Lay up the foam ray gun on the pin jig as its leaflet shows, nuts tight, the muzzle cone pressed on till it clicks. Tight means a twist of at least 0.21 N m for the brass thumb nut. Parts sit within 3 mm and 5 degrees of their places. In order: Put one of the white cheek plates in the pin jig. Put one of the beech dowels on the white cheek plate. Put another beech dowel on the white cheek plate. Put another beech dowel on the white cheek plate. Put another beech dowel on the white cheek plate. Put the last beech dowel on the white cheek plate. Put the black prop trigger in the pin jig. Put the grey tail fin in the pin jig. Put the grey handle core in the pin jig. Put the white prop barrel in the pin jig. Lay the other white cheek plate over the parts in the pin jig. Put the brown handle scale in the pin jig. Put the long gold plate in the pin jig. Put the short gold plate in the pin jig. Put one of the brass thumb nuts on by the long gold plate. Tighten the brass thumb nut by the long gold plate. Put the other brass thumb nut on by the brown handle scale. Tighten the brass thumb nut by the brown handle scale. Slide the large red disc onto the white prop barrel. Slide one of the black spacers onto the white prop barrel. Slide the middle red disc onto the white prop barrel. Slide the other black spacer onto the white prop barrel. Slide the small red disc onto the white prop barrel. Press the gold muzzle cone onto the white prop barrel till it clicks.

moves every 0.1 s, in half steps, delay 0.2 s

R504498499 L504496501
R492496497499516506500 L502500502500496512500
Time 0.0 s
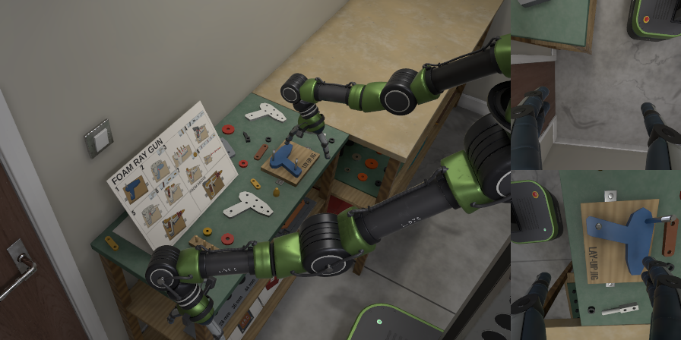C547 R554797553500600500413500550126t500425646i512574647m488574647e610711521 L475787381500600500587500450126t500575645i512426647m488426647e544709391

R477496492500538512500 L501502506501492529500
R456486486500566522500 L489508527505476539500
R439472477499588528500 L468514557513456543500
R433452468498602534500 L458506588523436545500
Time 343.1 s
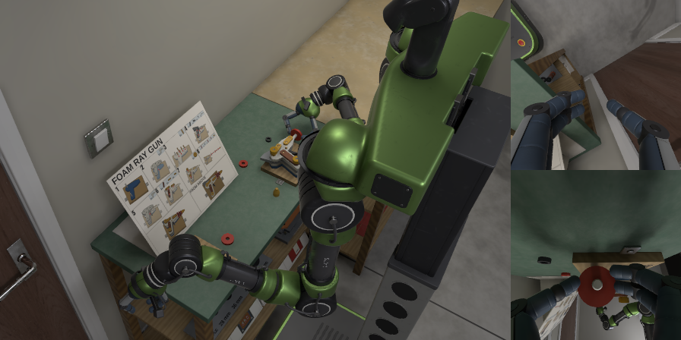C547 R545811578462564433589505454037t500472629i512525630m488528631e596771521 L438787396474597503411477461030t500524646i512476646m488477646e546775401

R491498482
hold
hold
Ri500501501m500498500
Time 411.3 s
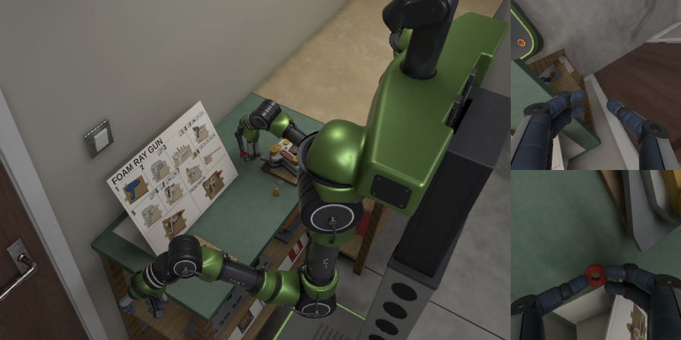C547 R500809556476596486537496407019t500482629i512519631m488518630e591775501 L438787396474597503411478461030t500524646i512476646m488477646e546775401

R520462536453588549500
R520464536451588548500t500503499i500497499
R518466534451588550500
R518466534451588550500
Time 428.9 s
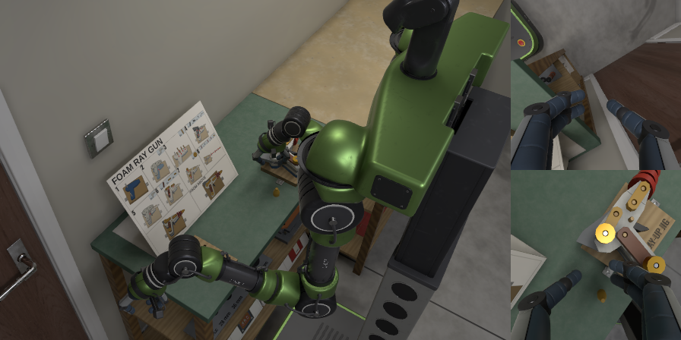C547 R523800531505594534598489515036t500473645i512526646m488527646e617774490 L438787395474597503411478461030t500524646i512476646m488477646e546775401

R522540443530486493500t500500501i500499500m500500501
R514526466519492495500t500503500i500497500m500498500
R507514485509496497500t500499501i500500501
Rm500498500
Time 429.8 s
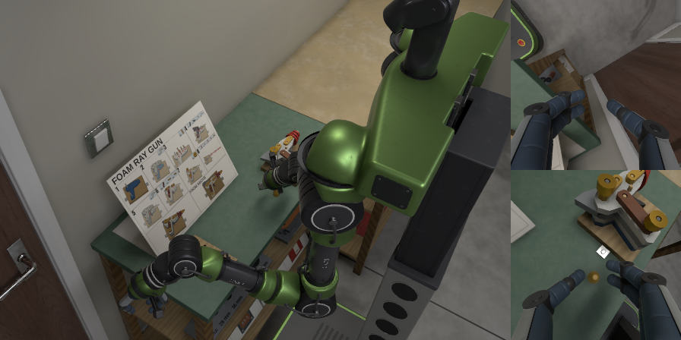C547 R527808519505583556596479521030t500476645i512523647m488523647e626772497 L438787396474597503411478461030t500524646i512476646m488477646e546775401

hold
R502498500
R504498501
hold
R504500501
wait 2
R502520500
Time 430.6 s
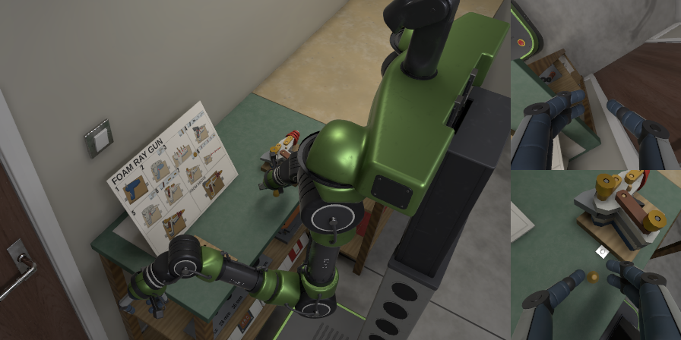C547 R527807519505583556596479521030t500476645i512523647m488523647e626772497 L438787396474597503411478461030t500524646i512476646m488477646e546775401

R502540500
R502550500
R502542500
R500526500
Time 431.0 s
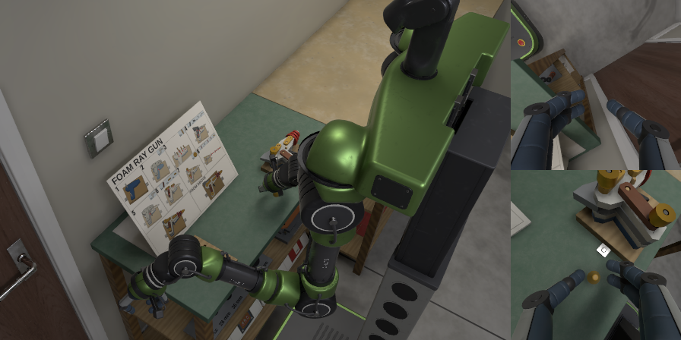C547 R527813519506583556595479521030t500476645i512523647m488523647e627771497 L438787396474597503411478461030t500524646i512476646m488477646e546775401

R500512500
hold
hold
Rt500503501i500495500m500496500
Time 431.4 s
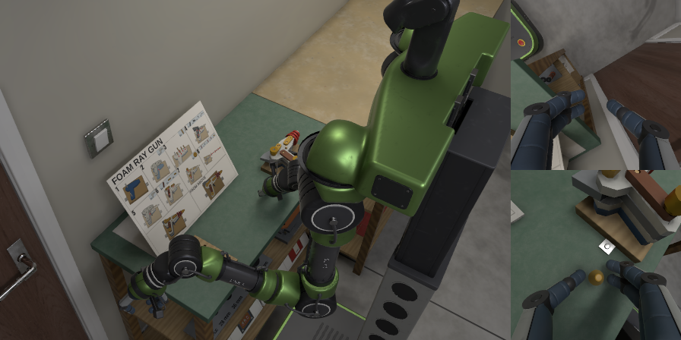C547 R527816519505583556596480521029t500477645i512523647m488523647e627771497 L438787395474597503411478461030t500524646i512476646m488477646e546775401

Rt500504501i500494500m500495500
Rt500504500i500494499m500495500
R504502501t500505500i500494500m500495500
Rt500505500i500496500m500495500
Rt500503499i500498499m500498499
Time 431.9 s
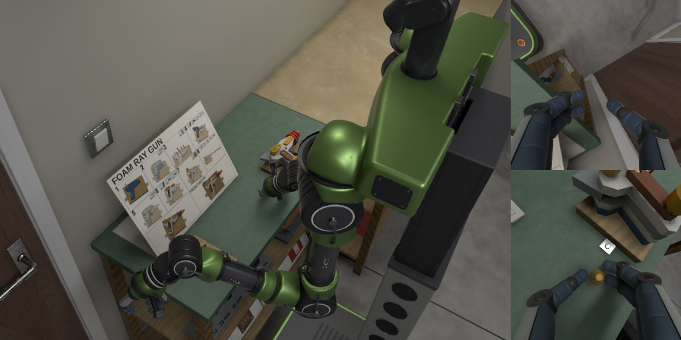C547 R527816519505583556596480521018t500481645i512516647m488518647e627771497 L438787395474597503411478461030t500524646i512476646m488477646e546775401

Rt500505498i500497498m500496498
Rt500507497i500495498m500493497
Rt500504498i500498499m500495498
R502492500t500502500i500500501m500496499
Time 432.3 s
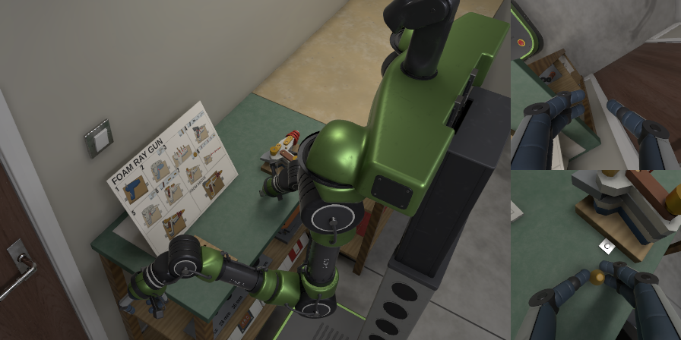C547 R527816519505583556596480521013t500484645i512512645m488517646e627771496 L438787396474597503411478461030t500524646i512476646m488477646e546775401

R502484498t500501500
R500472498
R500466498t500503499m500495499
R500472500
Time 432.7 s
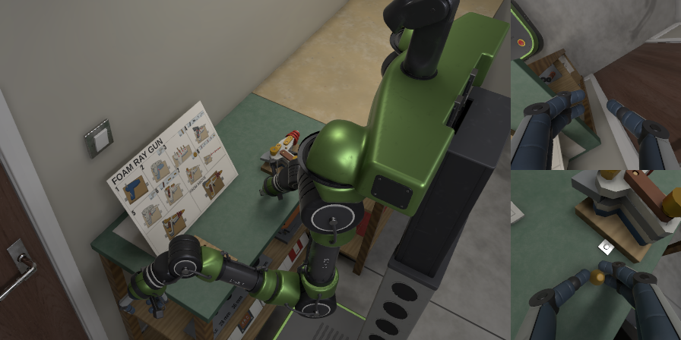C547 R527814519505583556596479521014t500484645i512512646m488517647e627771497 L438787396474597503411478461030t500524646i512476646m488477646e546775401

hold
hold
hold
hold
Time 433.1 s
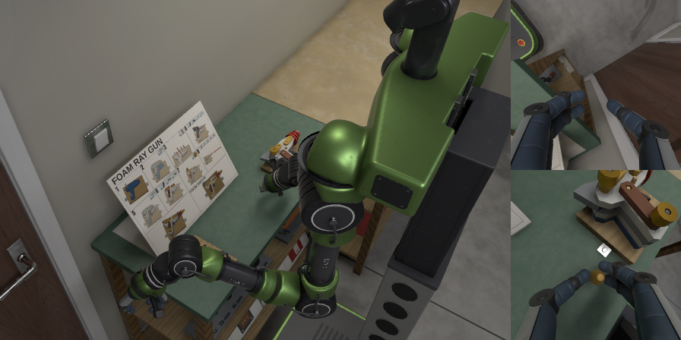C547 R527811519505583556596480521014t500484645i512512646m488517647e626772496 L438787396474597503411478461030t500524646i512476646m488477646e546775401

R504474513487504504500
R505448529472508507500
R507430552459512511500
R510430569453514512500
R516436580451514512500t500504499i500499499m500494498
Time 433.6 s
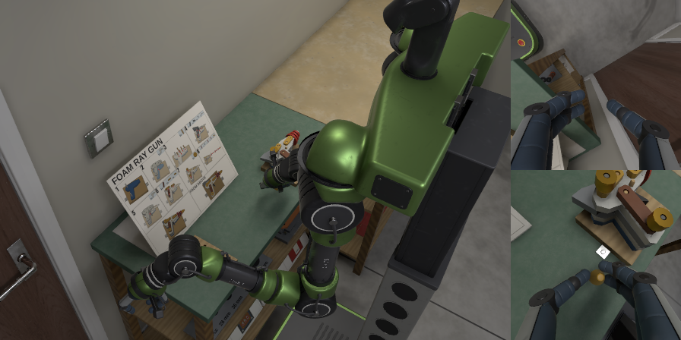C547 R527806522505588547597484520014t500484645i512512646m488517647e625772492 L438787396474597503411478461030t500524646i512476646m488477646e546775401

R521442587451514514500i500498499m500493498
R528450594449514513500t500505499i500498499
R535456602447516513500t500506498i500498499m500492497
R543464613441516514500i500498499m500491497
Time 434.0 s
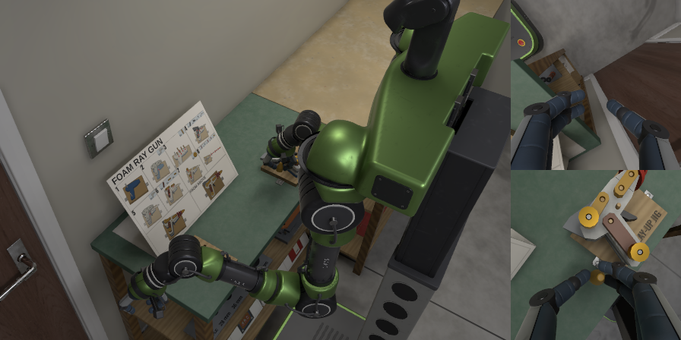C547 R530796534501598519599496515013t500484645i512511645m488517647e613774486 L438787395474597503411478461030t500524646i512476646m488477646e546775401

R554472623436518515500t500507497i500498499
R562486633432520517500i500497500m500490497
R567500638430520518500
R569518638430520518500
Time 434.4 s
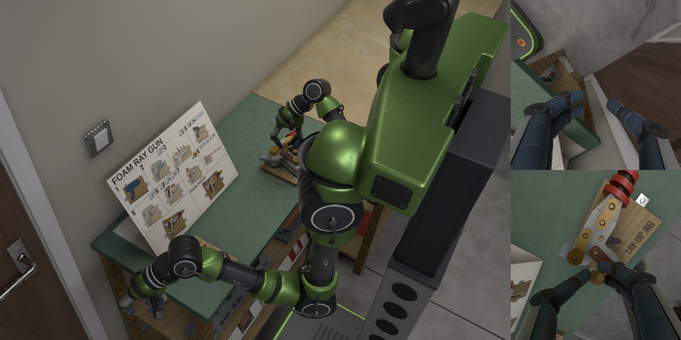C547 R536790553492598484600509504011t500485645i512510645m488517647e598775500 L438787395474597503411478461030t500524646i512476646m488477646e546775401

R568532634432520517500
R560546622436520515500
R550554606441518514500
R537560582445516513500
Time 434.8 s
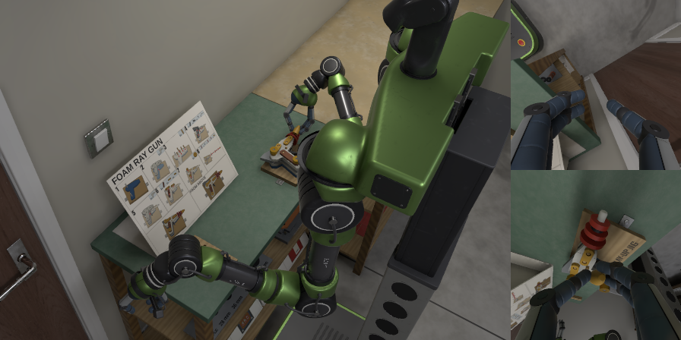C547 R547793576478582447598517486011t500485644i512509645m488517647e595771524 L438787396474597503411478461030t500524646i512476646m488477646e546775401

R523556557451514512500
R511540528468510507500
hold
hold
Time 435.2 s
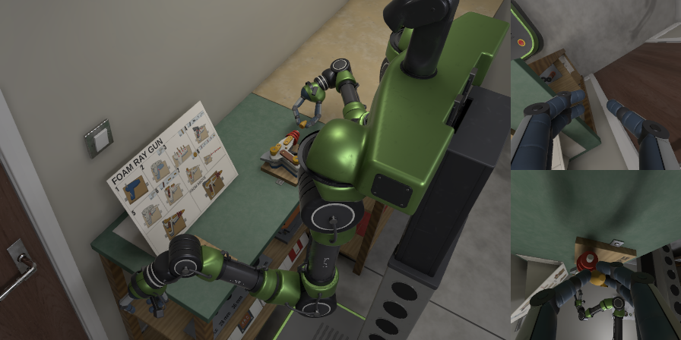C547 R553802589466558426594518472011t500485644i512509645m488517647e596763541 L439787396474597503411477461030t500524646i512476646m488477646e546775401

Rt500503500i500500499m500491497
hold
hold
Ri500501500
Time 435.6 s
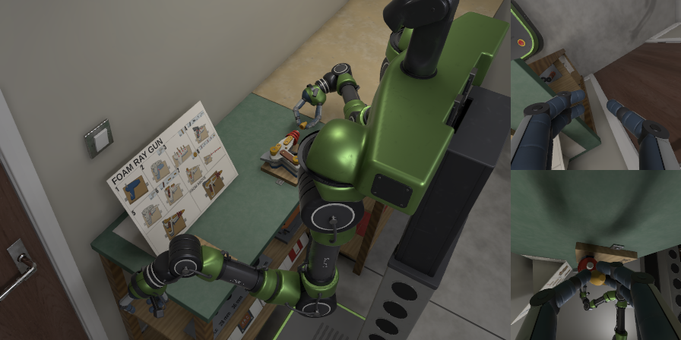C547 R553804590465555424594517469011t500485645i512509645m488517647e596763542 L439787396474597503411477461030t500524646i512476646m488477646e546775401

hold
R498498498
hold
hold
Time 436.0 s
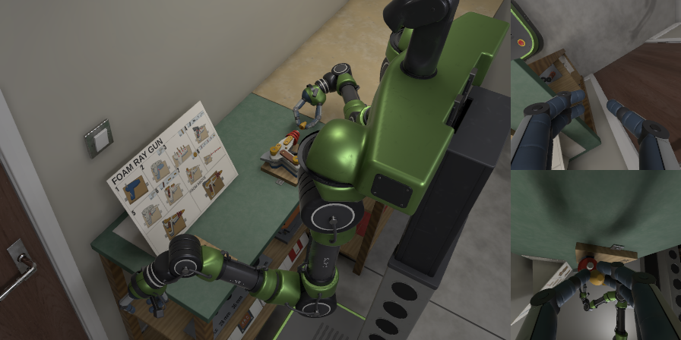C547 R553804590465555424594517470012t500484646i512510645m488517647e596763542 L438787396474597503411477461030t500524646i512476646m488477646e546775401

hold
R496510499502500500500
R490520500504502499500
R486524500505502497500
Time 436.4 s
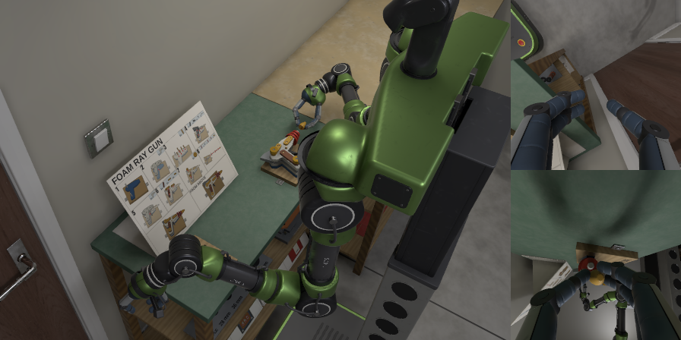C547 R553804590465556425594517470012t500484646i512510645m488517647e596763542 L438787396474597503411477461030t500524646i512476646m488477646e546775401

R486522498
R489514492
R490506488
R493500484502500500500
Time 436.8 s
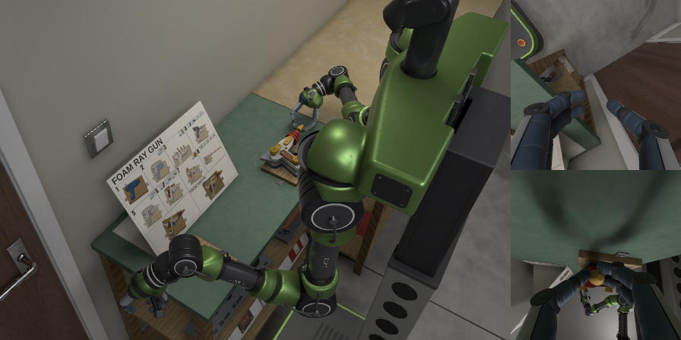C547 R550808590465557426594517469012t500484646i512510645m488517647e595763542 L438787396474597503411477461030t500524646i512476646m488477646e546775401

R493498484t500506497i500499500m500493498
Rt500503499i500501501m500497500
hold
Rm500497499
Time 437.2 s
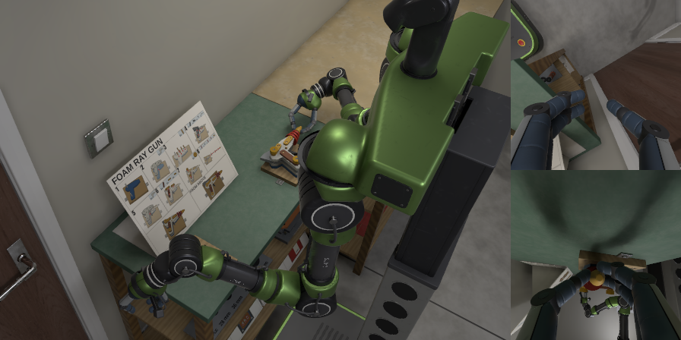C547 R549809588465558426594517469009t500486645i512510645m488515646e595764539 L439787396474597503411477461030t500524646i512476646m488477646e546775401

hold
hold
R502498490t500502499
R503498484
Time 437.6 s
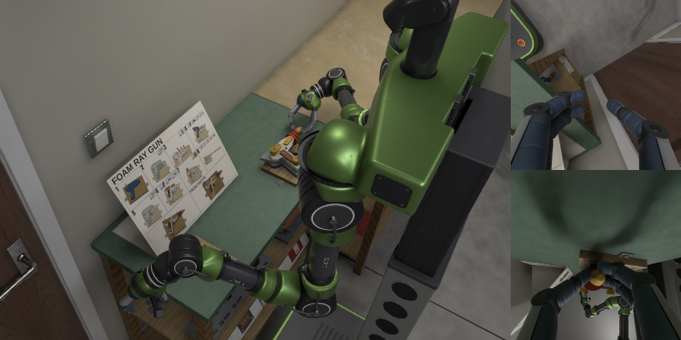C547 R549809588465558426594517469011t500485645i512511646m488516647e595764539 L438787396474597503411477461030t500524646i512476646m488477646e546775401

hold
Rm500497499
Rt500503499
hold
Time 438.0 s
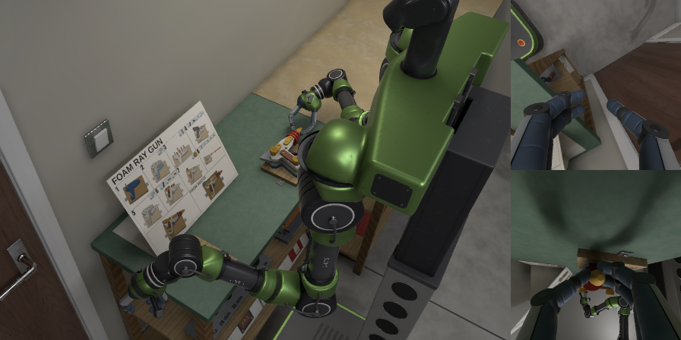C547 R549809586465558426594517469011t500485645i512511646m488516647e595765537 L438787396474597503411477461030t500524646i512476646m488477646e546775401

Rt500504499i500499500m500495499
Rt500505498i500498499m500493498
Rt500503499i500499500m500497499
Rt500499500i500501500m500500499
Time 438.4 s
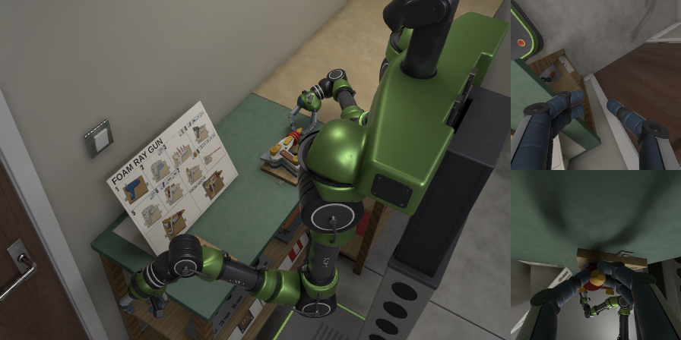C547 R549809586465558426594517469011t500485645i512511646m488517647e595765537 L438787396474597503411477461030t500524646i512476646m488477646e546775401

Rt500498500i500502500m500502500
Rt500497500i500503500m500503500
Rt500496500i500505500m500504500
Rt500496500i500505500
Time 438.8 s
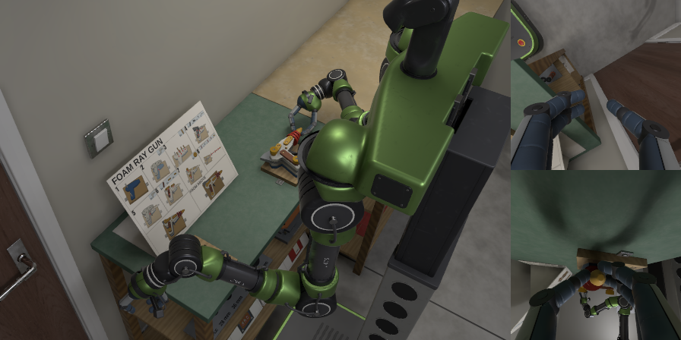C547 R549809586465558426594517469015t500483645i512512646m488519647e595765537 L438787396474597503411477461030t500524646i512476646m488477646e546775401

Ri500506500m500501499
Ri500505501
R504500501500502502500t500499500m500499500
R509500506497504506500
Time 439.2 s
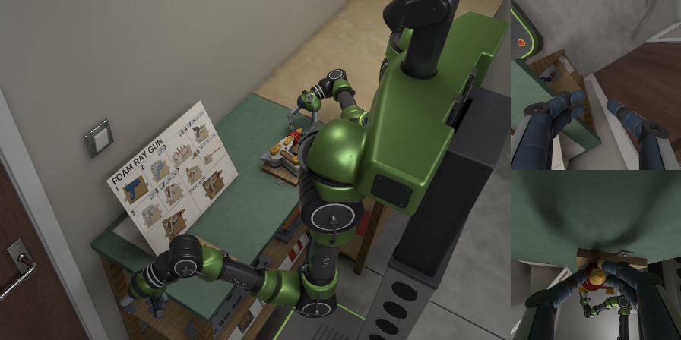C547 R549809586465558426594517469023t500479645i512518646m488521646e595765537 L438787396474597503411477461030t500524646i512476646m488477646e546775401

R511500508497504508500
hold
R504498501498502502500
R502498498
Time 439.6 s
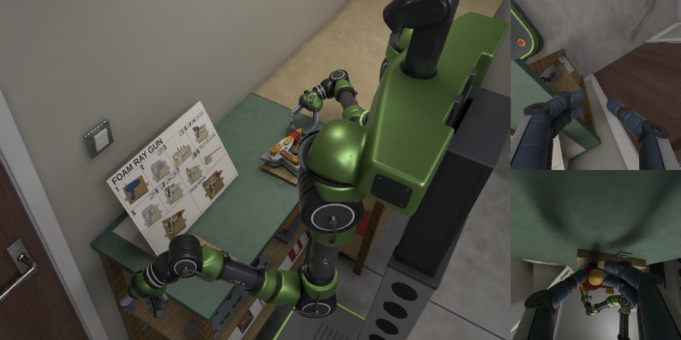C547 R550809587462556426592519467024t500479645i512520647m488520647e596764538 L438787396474597503411477461030t500524646i512476646m488477646e546775401

hold
hold
Rt500504500i500495500m500495500
hold
Rt500504500i500495500m500495500
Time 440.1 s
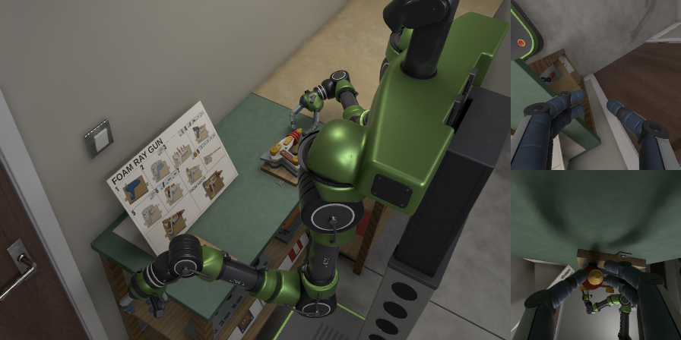C547 R550809587462555426592519467024t500479645i512520647m488520647e596764539 L438787396474597503411477461030t500524646i512476646m488477646e546775401

Rt500504500i500495500m500495500
Rt500500501i500499500m500499500
Rt500504498i500497498m500496498
Rt500508497i500495498m500493497
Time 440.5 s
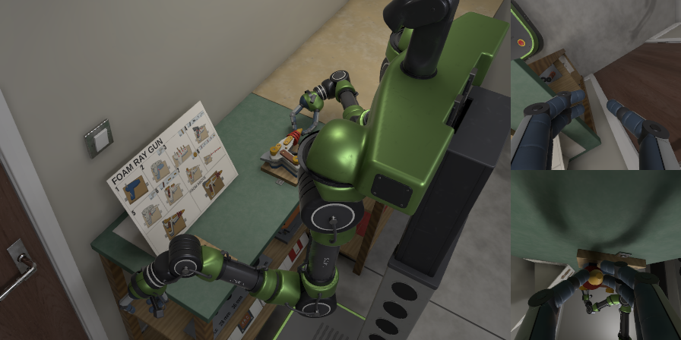C547 R550809587462555426592519467015t500483646i512514647m488516647e596764539 L438787396474597503411477461030t500524646i512476646m488477646e546775401

Rt500510496i500494498m500492497
hold
Rt500509497i500496499m500490497
Rm500488496
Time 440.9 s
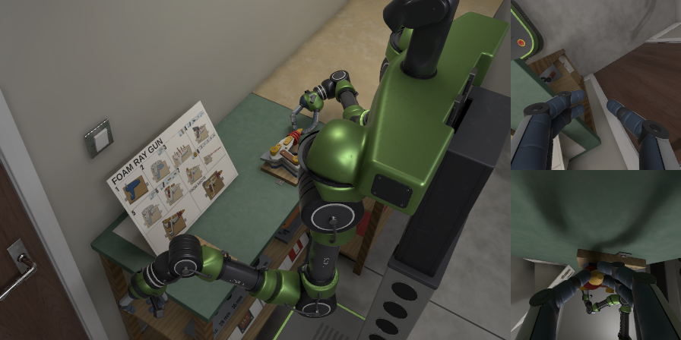C547 R550809587462555426592519467010t500485645i512509645m488516647e596764539 L438787396474597503411477461030t500524646i512476646m488477646e546775401

Ri500497499
Ri500497499
Rt500509497m500487496
hold
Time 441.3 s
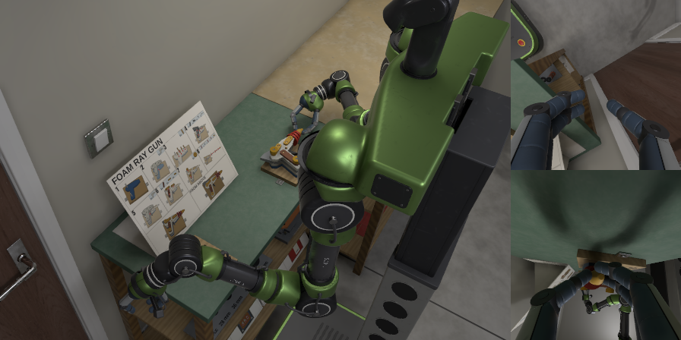C547 R550809587462555426592519467008t500486644i512506644m488516647e596764539 L438787396474597503411477461030t500524646i512476646m488477646e546775401

R497498493502498500500
R493500491502496500500
R490500486500494500500
R487500483500494500500
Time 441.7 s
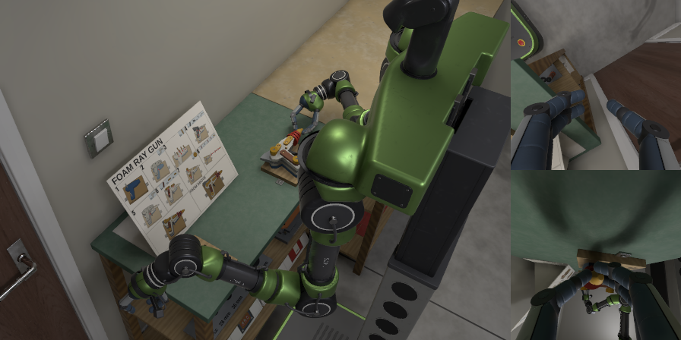C547 R550809587462556426592519467007t500486645i512506644m488516647e596764538 L439787396474597503411477461030t500524646i512476646m488477646e546775401

R485500481500494500500
R485500479500494500500
R487500480
R489500480t500508497m500486496
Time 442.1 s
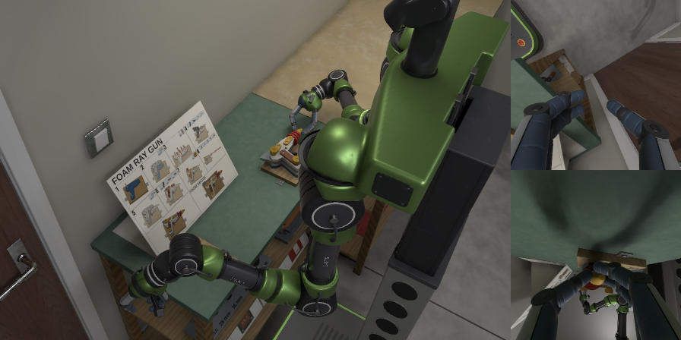C547 R549809587465556425594519470006t500488644i512505644m488517647e595764539 L439787396474597503411477461030t500524646i512476646m488477646e546775401

hold
hold
hold
R496502487
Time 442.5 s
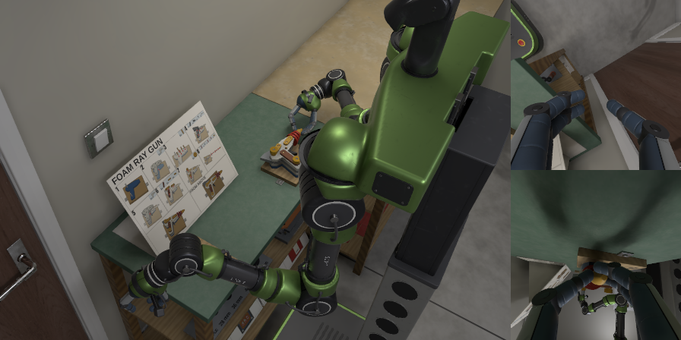C547 R549809587466556424594519472006t500489643i512505644m488519647e595764539 L439787396474597503411477461030t500524646i512476646m488477646e546775401

R501502494498504500500
R504502499
R508500503500506500500
R506500503
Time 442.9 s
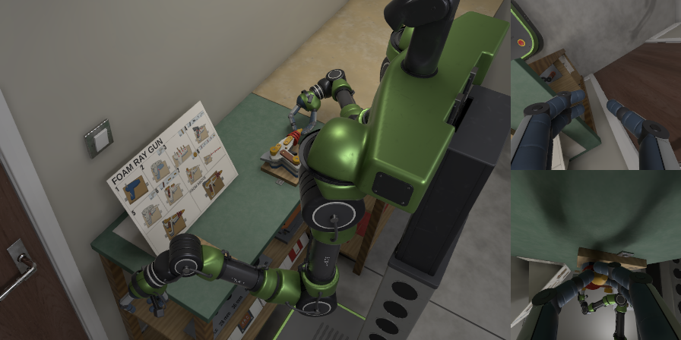C547 R549809587466555424594519471006t500489643i512505644m488519647e595764540 L439787396474597503411477461030t500524646i512476646m488477646e546775401

hold
hold
R502500498500504500500t500506498m500490497
R505500497500506500500t500502499m500497499
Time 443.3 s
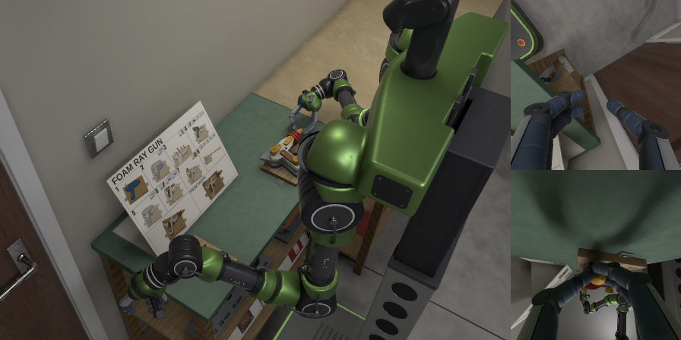C547 R549809587464555425593519470005t500488644i512504644m488518648e595764540 L438787395474597503411477461030t500524646i512476646m488477646e546775401

Rt500499500i500501500m500501500
Rt500498500i500503500m500503500
Rt500497500i500504501m500504500
Rt500497500i500505501m500505500
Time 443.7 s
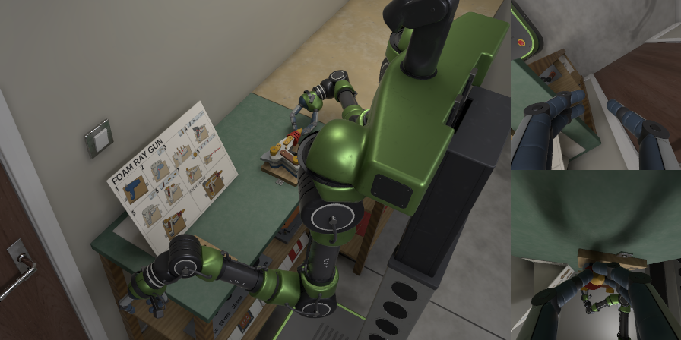C547 R550809587462555426592519467008t500487644i512504643m488519648e596764539 L438787396474597503411477461030t500524646i512476646m488477646e546775401

Rt500492501i500512502
Ri500512502m500501499
Ri500510502m500499499
R504498503t500495500i500509501m500502499
